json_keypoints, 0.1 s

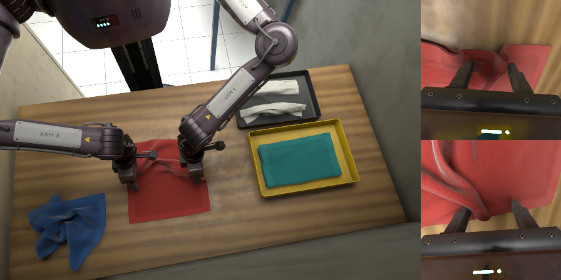R 438 -120 33, 23 -4 -97, 96 -17 24, 70. L 487 83 32, 24 -4 -97, 96 -16 25, 60. Base. Camera 701 30 1012, -30 14 -94, 32 95 3
{"right": {"points": [409.9, -115.3, 149.9, 394.6, -112.6, 22.6, 480.9, -127.8, 43.9]}, "left": {"points": [457.7, 87.4, 148.1, 525.1, 76.3, 41.6, 448.7, 89.4, 22.0]}, "base": [0.0, 0.0, 0.000]}

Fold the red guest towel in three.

{"right": {"points": [404.6, -115.2, 149.1, 389.4, -112.5, 21.8, 475.7, -127.8, 43.2]}, "left": {"points": [448.9, 89.6, 147.3, 516.5, 78.5, 40.9, 439.9, 91.6, 21.1]}, "base": [0.0, 0.1, 0.000]}
